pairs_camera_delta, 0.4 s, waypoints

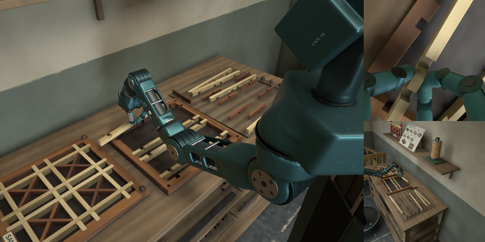R -178 -4 1123, 6 68 73, 79 41 -45, 7, tips 0 -22 151, 6 3 148, -6 3 148. Base. Camera 745, 0 -80 -60

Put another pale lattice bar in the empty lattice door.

position x=+54 y=-21 z=+47 rotation rx=-0.8 ry=+6.2 rz=+3.3 grip=-2 thumb thumb_x=+0 thumb_y=+21 thumb_z=-11 index index_x=-20 index_y=-12 index_z=-15 middle middle_x=+20 middle_y=-12 middle_z=-16 | base forward=+0 left=+0 turn_left=+0.0
